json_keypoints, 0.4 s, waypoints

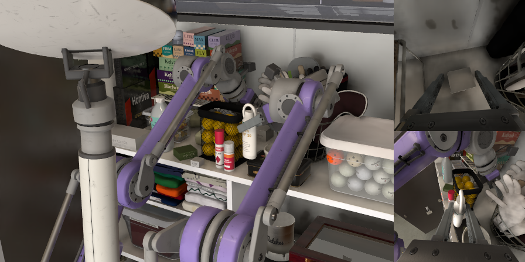R 460 41 1366, 29 80 -53, 94 -35 0, 26. L 685 132 1282, 58 -19 -79, -15 -98 12, 77. Camera -497 -502 1779, 76 55 -36, 57 -82 -4
{"right": {"points": [424.6, -54.6, 1429.4, 438.2, 48.8, 1365.8, 481.5, 32.8, 1365.8]}, "left": {"points": [615.1, 154.3, 1376.8, 677.7, 84.5, 1287.7, 692.5, 179.2, 1276.2]}}

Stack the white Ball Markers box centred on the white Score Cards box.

{"right": {"points": [424.6, -54.9, 1430.0, 439.1, 48.2, 1366.4, 480.4, 32.9, 1366.4]}, "left": {"points": [618.3, 152.7, 1366.2, 676.7, 85.6, 1273.1, 691.2, 177.5, 1263.0]}}
